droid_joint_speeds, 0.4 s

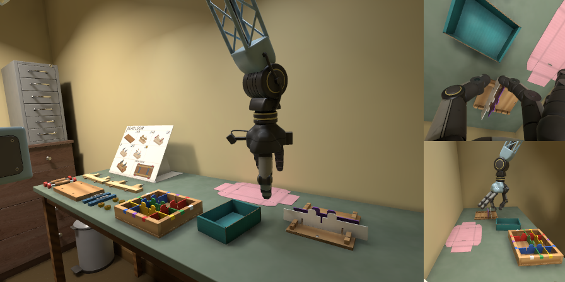R joints 38 42 8 109 -2 26 -46, 619 -325 912, 9 3 -100, 96 27 10, 16, tips 0 -21 176, 30 125 157, 0 19 178, -30 125 157. Torso joints 581. Base. Camera 47 -538 1122, 82 56 -13, 55 -83 -5

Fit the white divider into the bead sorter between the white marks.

[-0.05, 0.21, -0.27, -0.45, 0.23, 0.20, 0.32, 0.89, 0.000, 0.000, 0.000, 0.000, 0.000, 0.000, 0.000, 0.000, 0.000, 0.000, 0.000, 0.000, 0.000, 0.000, 0.000, 0.000]
